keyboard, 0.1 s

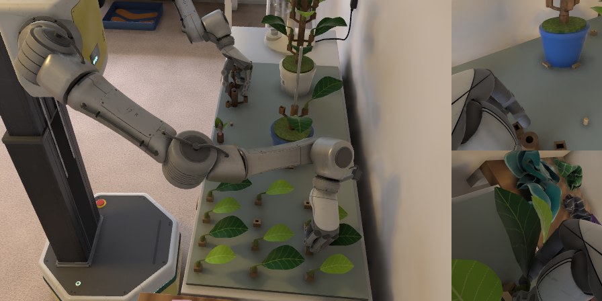R 199 953 673, -32 95 -1, 8 1 -100, 0, tips 17 39 134, 17 62 135, 7 47 75, -11 44 67. L 19 926 1281, -17 89 -43, -93 0 36, 23, tips 14 -24 134, 16 -78 136, 7 -47 80, -11 -43 71. Base. Camera 998, -1 68 73, 100 1 0

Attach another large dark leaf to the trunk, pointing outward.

R> r19 q1 middle 0 0 -1 ring 0 0 -2
